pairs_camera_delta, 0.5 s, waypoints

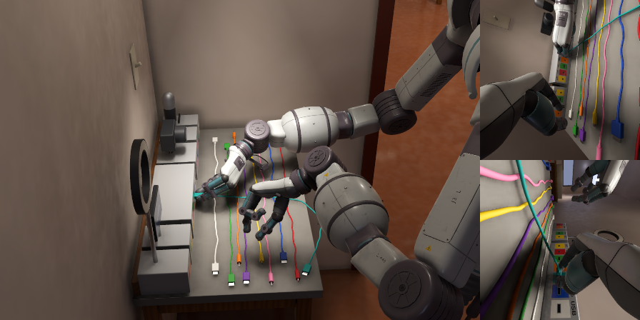R -114 102 1690, -82 54 16, 3 33 -94, 1, tips 17 43 152, 24 73 155, 9 56 79. L 37 180 1458, -40 91 6, 79 38 -48, 8, tips 21 -38 153, 23 -78 155, 9 -54 93. Base. Camera 1084, -4 -82 -57

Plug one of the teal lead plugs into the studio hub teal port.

R: position x=-8 y=+1 z=+1 rotation rx=+0.0 ry=+0.0 rz=+0.1 grip=-1 thumb thumb_x=+4 thumb_y=+19 thumb_z=-6 index index_x=+3 index_y=-20 index_z=-7 middle middle_x=+0 middle_y=+0 middle_z=+0 | L: position x=-2 y=+1 z=+1 rotation rx=+0.0 ry=+0.1 rz=-0.1 grip=+1 thumb thumb_x=+0 thumb_y=-1 thumb_z=+0 index index_x=+0 index_y=+1 index_z=-1 middle middle_x=+0 middle_y=+0 middle_z=+0 | base forward=+0 left=+0 turn_left=+0.0
